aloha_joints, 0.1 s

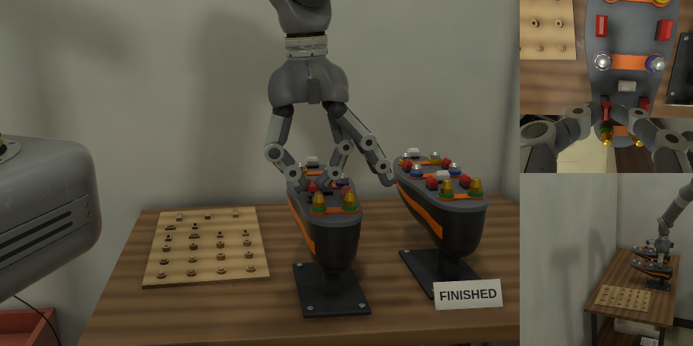R joints -1 30 -19 114 3 42 25, 537 -139 189, 2 -3 -100, 45 -89 4, 8, tips 0 -17 176, 30 106 171, 0 14 178, -30 105 171. Torso joints 791. Base. Camera -159 -379 427, 86 40 -30, 41 -91 -3
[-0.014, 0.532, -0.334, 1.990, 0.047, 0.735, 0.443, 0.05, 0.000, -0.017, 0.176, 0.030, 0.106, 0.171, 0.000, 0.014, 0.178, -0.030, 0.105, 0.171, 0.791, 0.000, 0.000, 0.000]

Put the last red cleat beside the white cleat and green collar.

[-0.012, 0.537, -0.332, 1.991, 0.052, 0.726, 0.443, 0.00, 0.000, -0.014, 0.174, 0.030, 0.107, 0.170, 0.000, 0.008, 0.175, -0.030, 0.105, 0.171, 0.791, 0.000, 0.000, 0.000]
